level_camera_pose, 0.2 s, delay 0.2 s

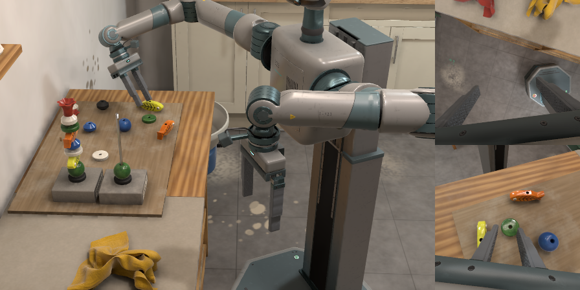R -272 1075 2055, 44 84 -30, -55 -1 -84, 42. L 96 869 1140, 0 100 0, -38 0 92, 128. Base. Camera 2018, 0 52 85, 100 0 0
R432769764544584470445499416042 L524717535500600500462500592128 B500500500

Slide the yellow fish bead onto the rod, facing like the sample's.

R430770781550585482467499405042
